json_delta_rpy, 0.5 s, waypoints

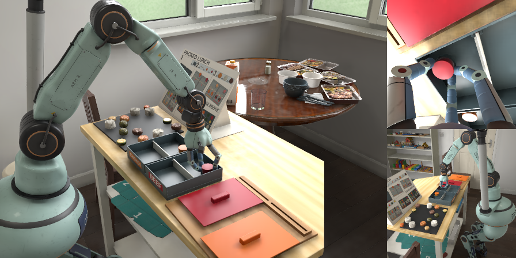R 447 58 40, 14 -6 -99, -82 56 -15, 27, tips 0 -44 146, 8 6 146, -9 6 146. Base. Camera 196 -1033 752, 18 88 -45, 98 -20 0

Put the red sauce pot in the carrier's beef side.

{"arm": {"position": {"x": 0.2, "y": -0.1, "z": -0.6}, "grip": 0.25, "thumb": {"thumb_x": 0.0, "thumb_y": -2.8, "thumb_z": 0.3}, "index": {"index_x": 5.2, "index_y": 1.1, "index_z": 0.0}, "middle": {"middle_x": -5.8, "middle_y": 2.6, "middle_z": 0.0}}, "base": {"forward": -0.1, "left": -0.1, "turn_left": 0.0}}
